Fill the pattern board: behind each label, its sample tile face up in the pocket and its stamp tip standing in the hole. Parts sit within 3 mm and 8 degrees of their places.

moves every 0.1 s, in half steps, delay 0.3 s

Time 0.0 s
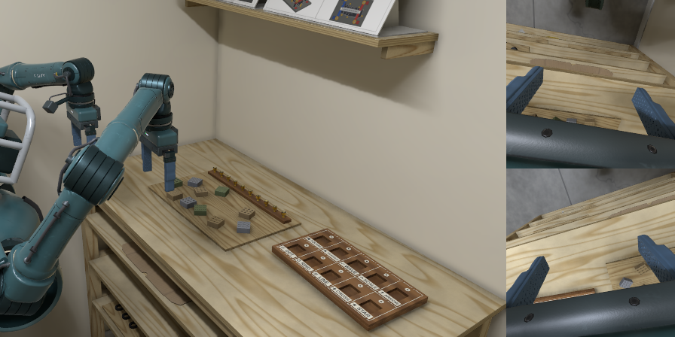C524 R449633527500600501445500583110e434599456 L394639575501600501443500583110e326604603

hold
R500498500 L500498500
R500490500e500490500 L500490500e500490500
R500480500e500478500 L500480500e500478500
R500470500e500468500 L500470500e500468500
R500462500e500462500 L500462500e500462500
R500452500e500458502 L500452500e500458500
R500448500e498456502 L500448500e502456498
R500450500e498456502 L500450500e502456498
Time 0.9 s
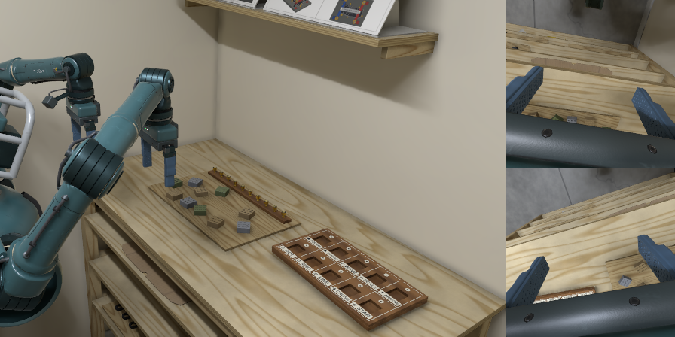C524 R449629527500600501445500583110e434595456 L394635575501600501444500583110e326600603

R500454500e500458500 L500456500e500456500
R500458500e500458500 L500458500e500456500
R500458500e500458500 L500458500e500458500
R500460500e500458500 L500458500e500458500
R500458500e500458500 L500458500e500458500
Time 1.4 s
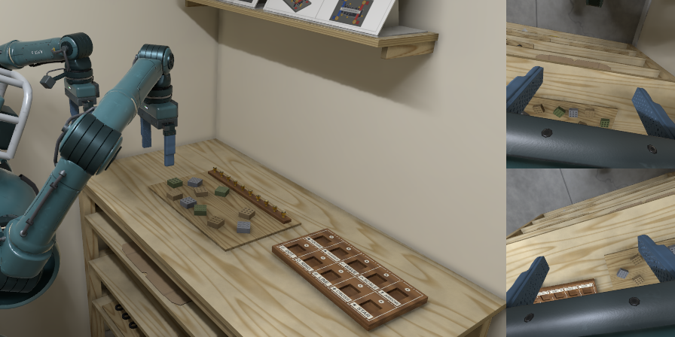C524 R449617527500600501445500583110e434583456 L394623575501600500444500583110e326589603

R500460500e500458500 L500460500e500458500
R500456500e500458500 L500456500e500458500
R500458500e500458500 L500458500e500458500
R500460500e500458500 L500460500e500458500
R500460500e500458500 L500460500e500458500
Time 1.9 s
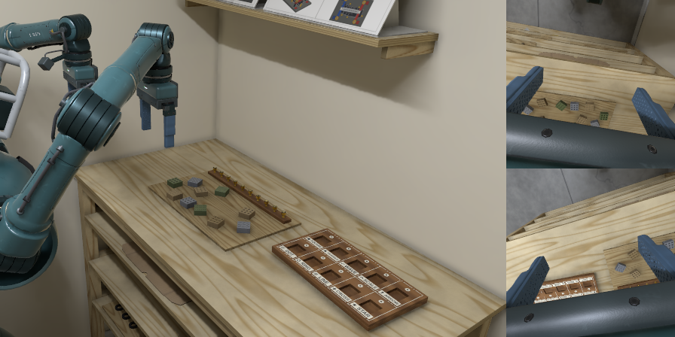C524 R449606527500600501445500583110e434572456 L394612575501600500443500582110e326578603

R500460500e500458500 L500460500e500458500
R500458500e500458500 L500460500e500458500
R500458500e502458500 L500458500e500458500
R500456500e500458500 L500456500e500458500
R500458500e500458500 L500458500e500458500
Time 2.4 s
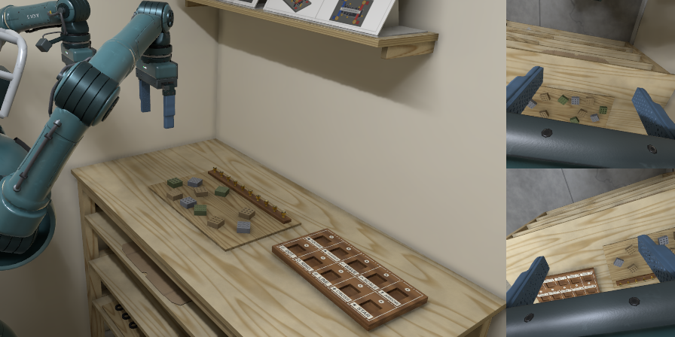C524 R449595527500600501445500583110e434561456 L394601575501600501443500583110e326567603

R500460500e500458500 L500460500e500458500
R500460500e500458500 L500460500e500458502
R500458500e500458500 L500456500e500458500
R500460500e500458500 L500460500e500458500
R500466500e502460498 L500466500e500460502
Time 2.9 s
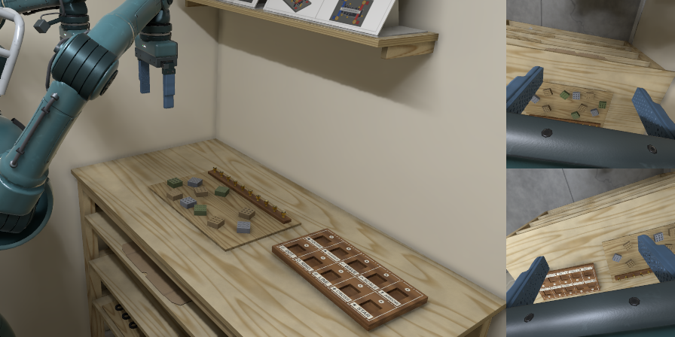C524 R449584527500600501445500583110e434550456 L394590575501600501443500583110e326556603

R500476500e502466496 L500478500e498466504
R500488500e502480498 L500488500e498482502
R500496500
hold
hold
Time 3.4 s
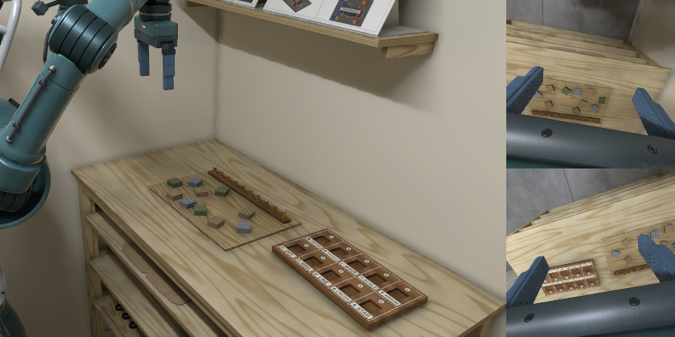C524 R449575527500600501445499583110e434540456 L394581575501600501444500583110e326546603

hold
B500500502
B501498508
B502496518
B503493528
B505491538
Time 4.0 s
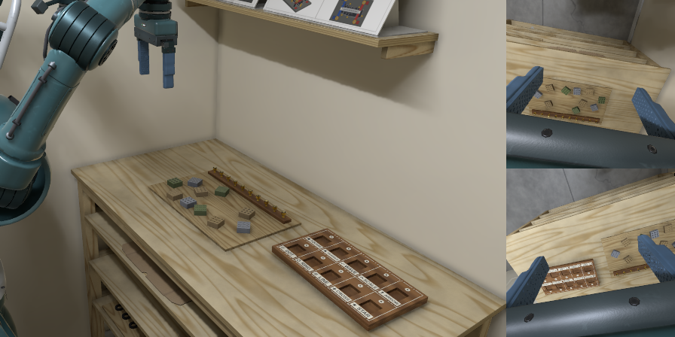C524 R449574528500600501444499583110e434539456 L393580575501600501443500582110e326545603

B506489546
B507488555
B508486562
B509485569
B509483574
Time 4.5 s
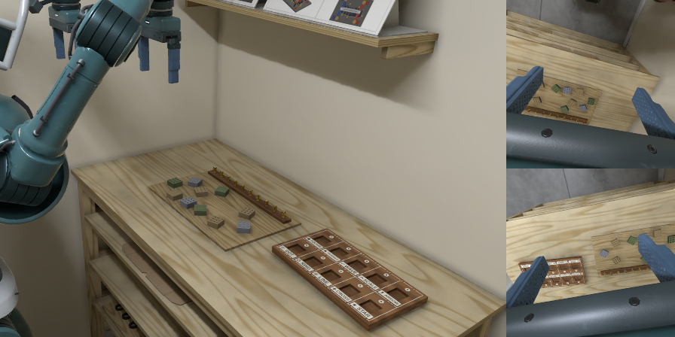C524 R449574538500600501434500575110e442539464 L388580578501600501433500574110e318545598

B510483578
B510482581
B511482583
B511481585
B511481584
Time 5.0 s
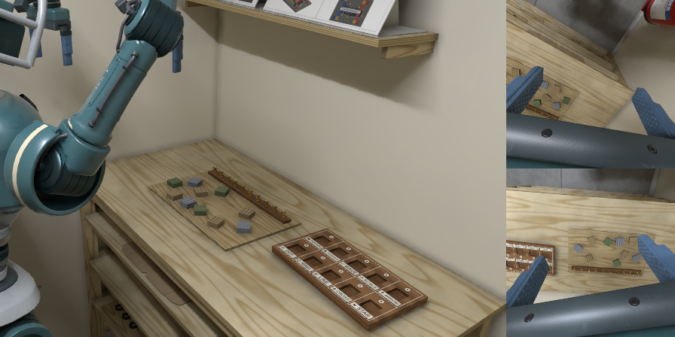C524 R444574559500600501417500556110e456539484 L375580582501600501416500555110e302545584

B511481583
B510482581
B510483577
B509484572
B509485567
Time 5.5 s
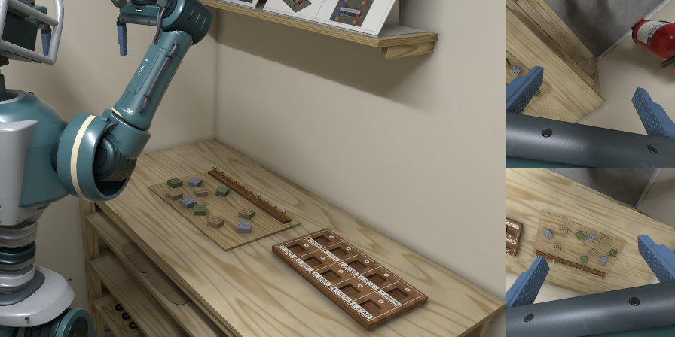C524 R433574581500600501404500528110e466539513 L359580581500600501404500527110e290545562

B507486560
B506488552
B505490544
B504492535
B503494525
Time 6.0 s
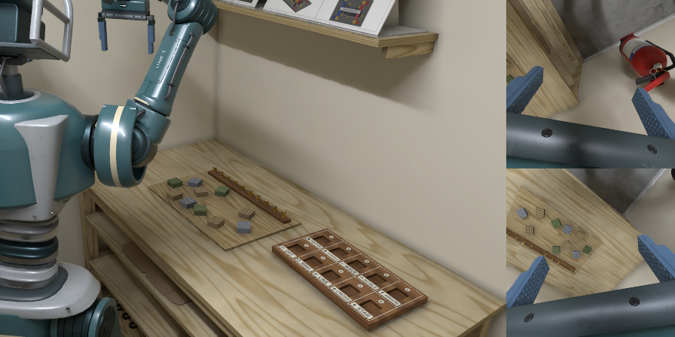C524 R418574595500600501400500504110e467539539 L347580578500600501400500503110e284545541

B502497515
B501499506
hold
hold
hold
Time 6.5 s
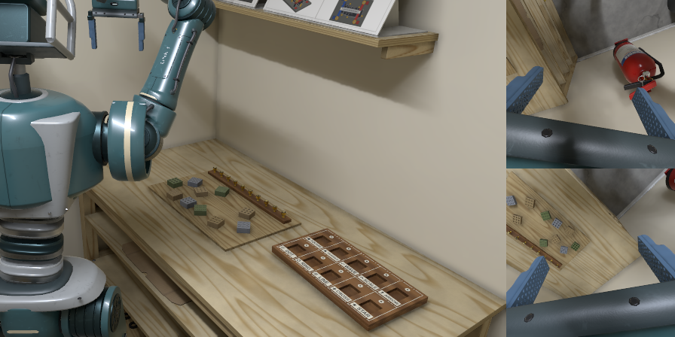C524 R412574600500600501400500494110e466539550 L342580576500600501400500493110e284545531

hold
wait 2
R502502502500502502500
R506504504498506504500
R512508508496510506500
R520512514492514510500e524518514
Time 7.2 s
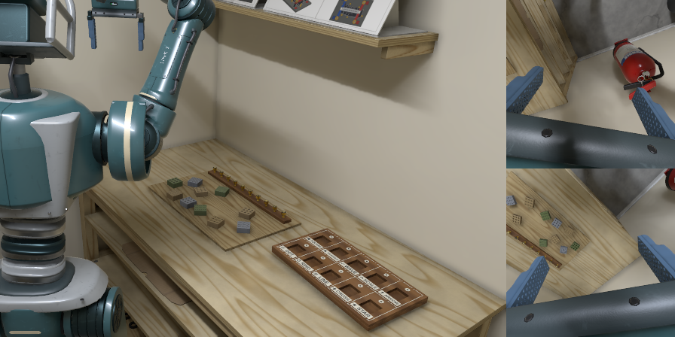C524 R412574600499600501400500494110e466539550 L342580575500600501400500493110e284545531

R526516518490520514500e536528520
R534522522488526516500e544534523
R540528524484532518500e550540521
R548534525480538520500e556548519
R556540527478544522500e562558517
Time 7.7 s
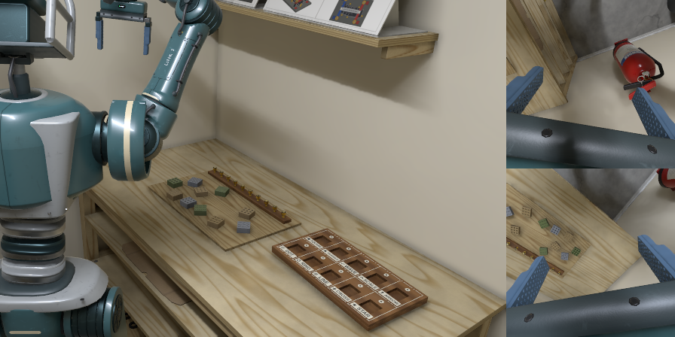C524 R416576602492600496400492505110e471543553 L342580575500600501400500493110e284545531

R564548529474548524500e566566513
R572558529470552524500e568572509
R578566525466558522500e570578501
R586574519462562522500e572586491
R592582513458566521500e572590481
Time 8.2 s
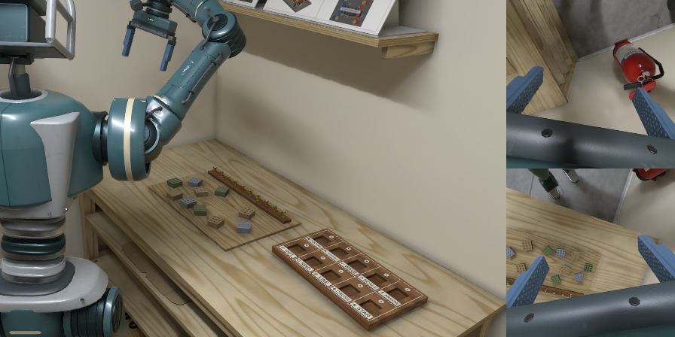C524 R429586609470594485412479542110e486556558 L342580575500600501400500493110e284545531

R600592505454568519500e568592469
R604598495450570517500e565592455
R608604483446574515500e559590445
R612606469442574515500e553584429
R613608453440574513500e547582417
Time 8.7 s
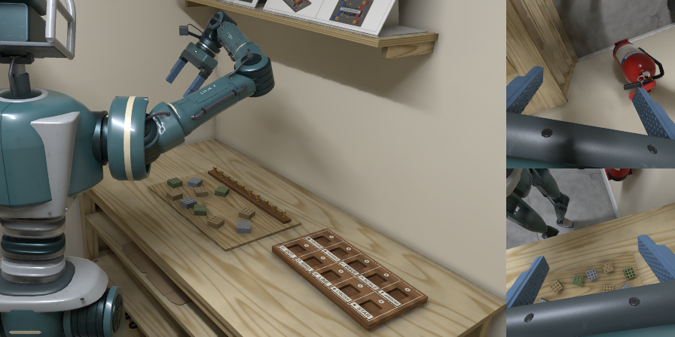C524 R452606614441578479454489588110e504578554 L342580576500600501400500493110e284545531

R613606441440574511500
R617604433442576507500
R625600429450578501500
R637596432464578492500
R653588432476578480500e503522388
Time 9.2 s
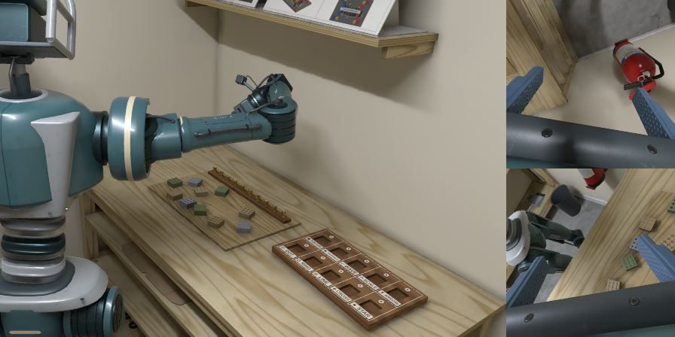C524 R481634605420560490517537591110e517600535 L343580576500600501400500493110e284545531

R667580424484576470500e495510394
R673568408486574464500e489498396
R669552394488568464500e481494402
R661536380488564462500e479490410
R652520372488558462500e475484418
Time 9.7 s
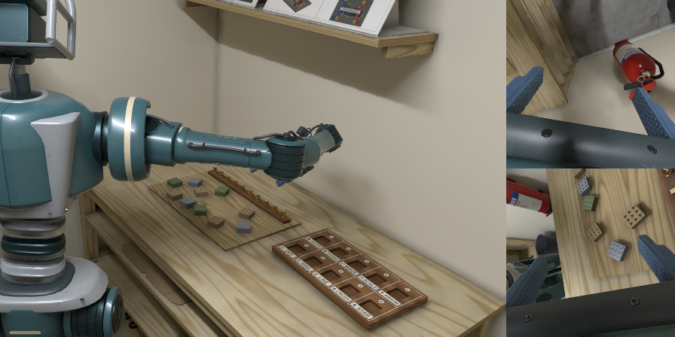C524 R519658586432568527572554544110e519608506 L342580576500600501400500493110e284545531

R636506368486554464500e473480426
R620494369488548466500e471482434
R599484377490540470500
R583480389490534472500
R567478403490528476500
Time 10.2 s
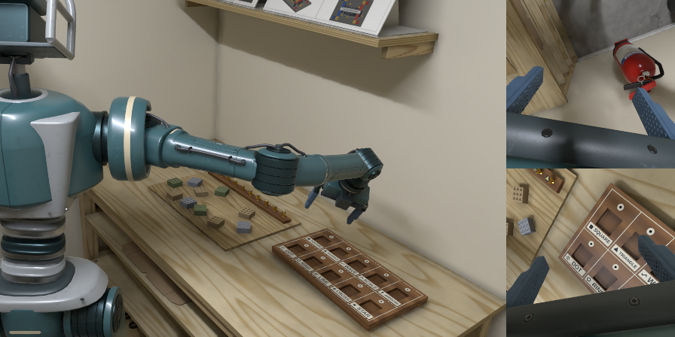C524 R560667554479587544595528489110e513605483 L342580575500600501400500493110e284545531

R551478421492522480500
R537480438496516486500
R522488460498510492500e490498486
R510494480498506496500e494500492
Re500502498
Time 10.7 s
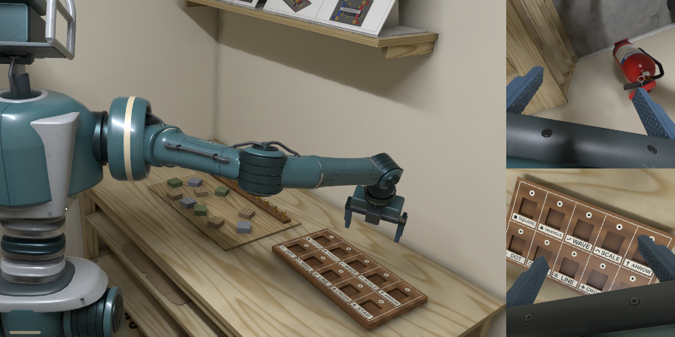C524 R580661526513591538591504460110e507599472 L342580575500600501400500493110e284545531

hold
hold
hold
R488500512
R474500522502500498500
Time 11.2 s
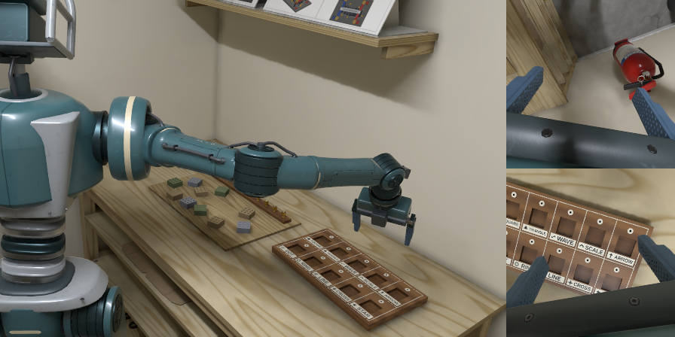C524 R583660520518591536589500455110e505599469 L342580575500600501400500493110e284545531

R460498534502502498500
R445498541502504498500
R431496555504504498500
R419496565506504498500
R413494571506504498500e484468490
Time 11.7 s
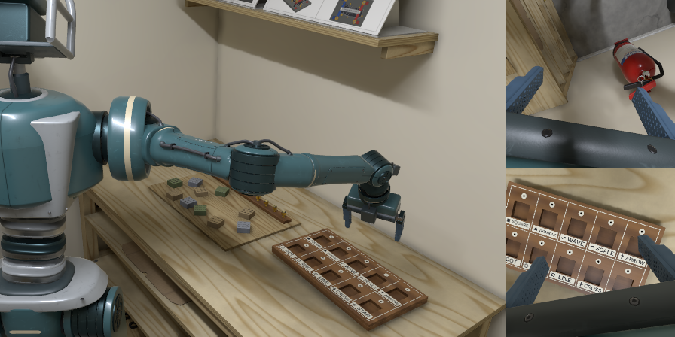C524 R577660525519591537589500454110e503597467 L342580575500600501400500493110e284545531

R409492573506504498500e488468496
R409490573506504498500e494466504
R411490573506504498500e500464512
R411490573506506498500e506466520
R411488573506506498500e510472524
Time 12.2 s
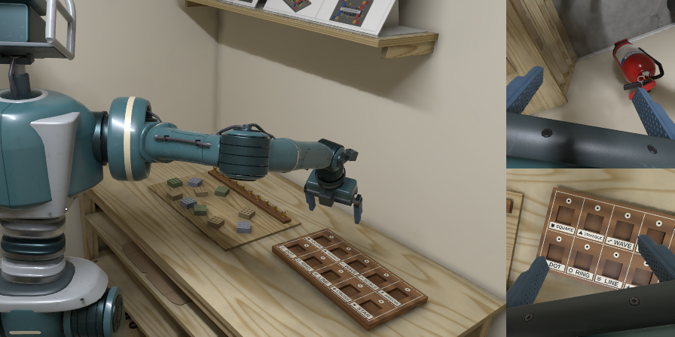C524 R556658543523589540587499451110e499589464 L342580575500600501400500493110e284545531

R409488573504504498500e518484530
R411490573504504498500
R411490573506506498500
R413490573506506498500
R411490573506504498500
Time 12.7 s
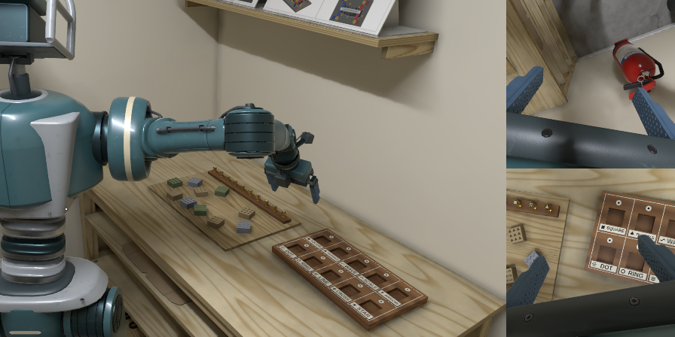C524 R532655562528586543585499447110e500581469 L342580575500600501400500493110e284545531

R413492573506504498500
R413492571506506498500
R419494567504506496500
R429496559504504496500
R439498549504502498500
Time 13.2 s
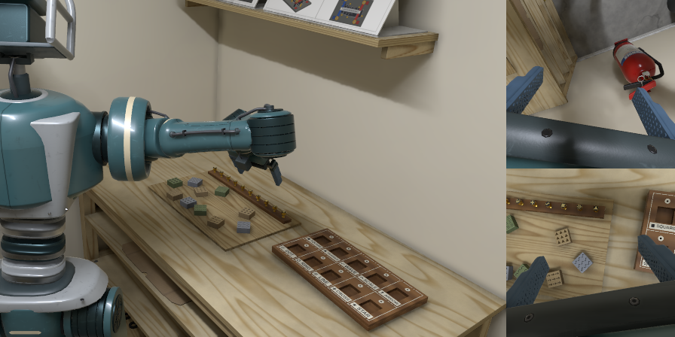C524 R509652581531583546582500443110e511586484 L342580575500600501400500493110e284545531

R458500535
R470500526502502500500
R484500514
hold
hold
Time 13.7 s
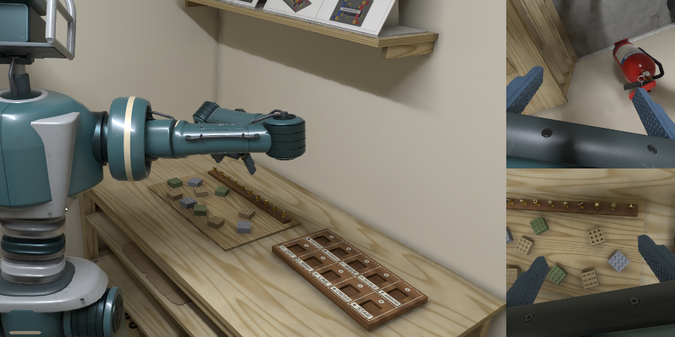C524 R493652594534581547581500441110e519596508 L342580576500600501400500493110e284545531

hold
R492500508500500500460
R480502518498502500460
R466508528496504502460
R456514535496506504460
R445524543494508504462
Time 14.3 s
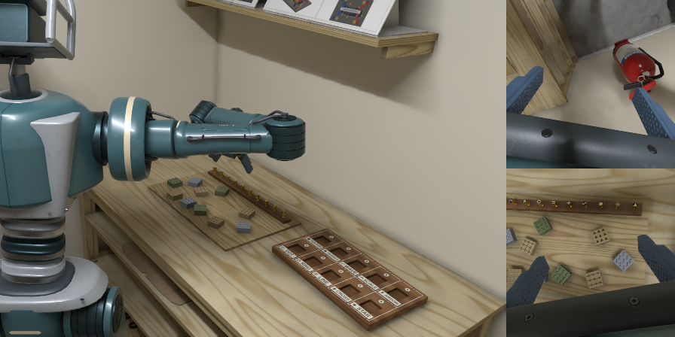C524 R491652596535581547580500440105e520598512 L342580575500600501400500493110e284545531

R437530551494508506500
R431540555494508506500e467554608
R429546555492510506500e457548605
R427552555492510506500
R429556555494508506500
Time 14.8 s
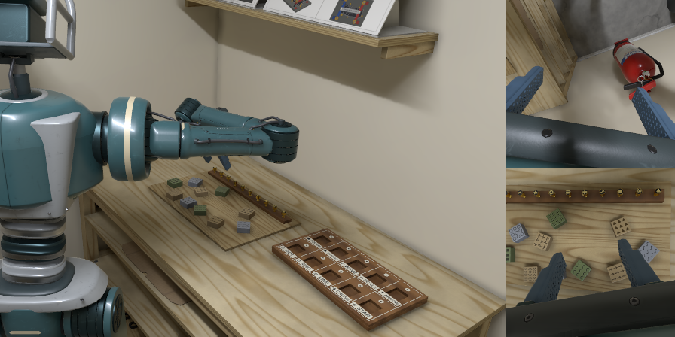C524 R479656606534584541577500436060e517609534 L342580575500600501400500493110e284545531

R431560553494508506500
R435560551496508506500
R439562547496508506500
R445562541496506506500
R458554533496504504500
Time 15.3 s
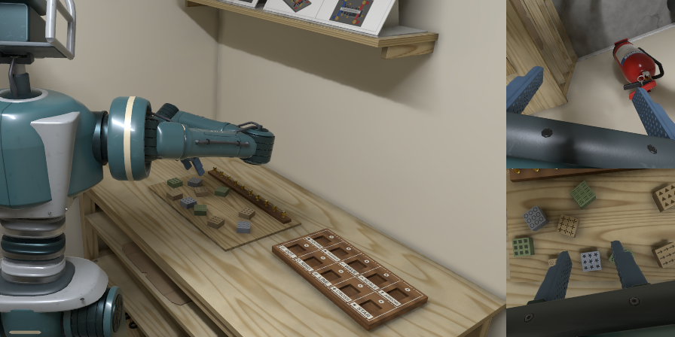C524 R461670620533589533571499430049e504622558 L342580576500600501400500493110e284545531

R468548526498504504500
R480538518
R488528510
R494514504500500502500
hold
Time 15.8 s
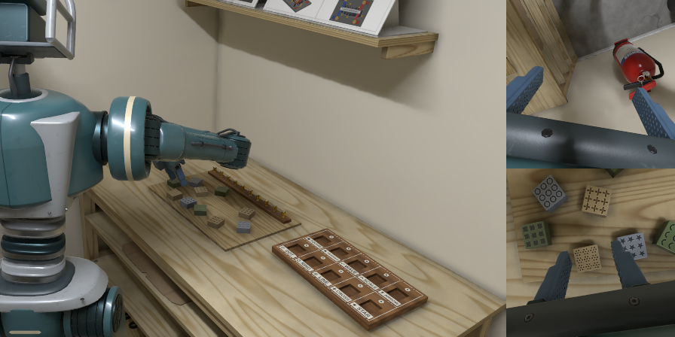C524 R448685630531591527567499426049e490631569 L342580576500600501400500493110e284545531

hold
hold
R498512498
R496524496
R496528496
R500520498
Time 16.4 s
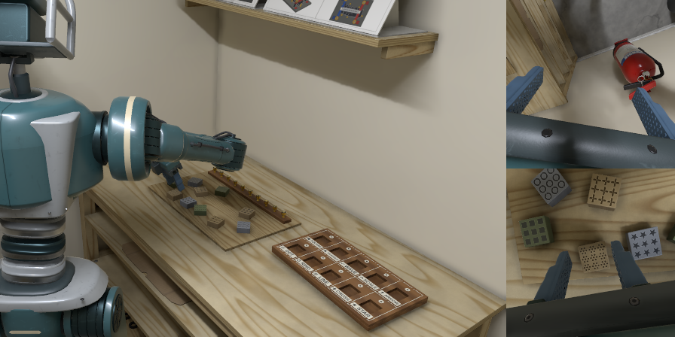C524 R446689632530591527566500425049e488633570 L342580575500600501400500493110e284545531

R500512500
R500508500500500500470
hold
R500504500
R500502500
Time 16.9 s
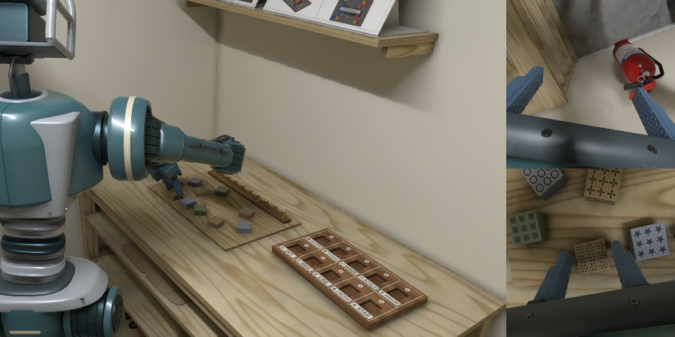C524 R446694631530591527566500425049e488635570 L342580575500600501400500493110e284545531

hold
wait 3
R500488500
R504474498
R518462486
R538462470500502500500
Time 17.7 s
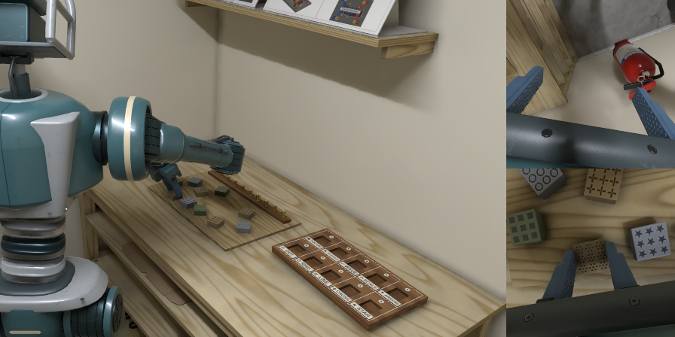C524 R446695631530591527566500425036e487635570 L342580575500600501400500493110e284545531

R561468455
R575476441500504500500
R583482433
R587484431498504500500
R587488431498504500500
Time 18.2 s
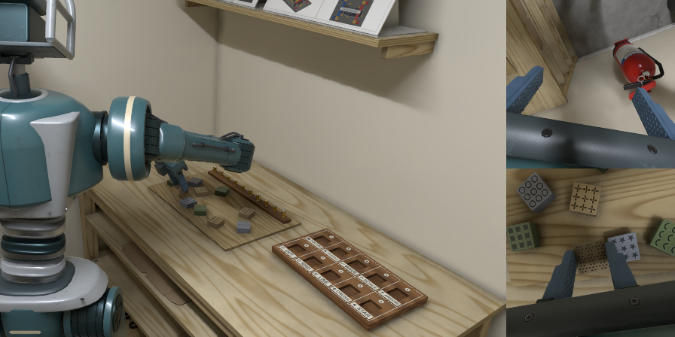C524 R453687625530591527566500425036e496631564 L342580576500600501400500493110e284545531

R589490431500504500500
R589494429500504498500
R589494429498506500500
R587496429
R589496431500504500500
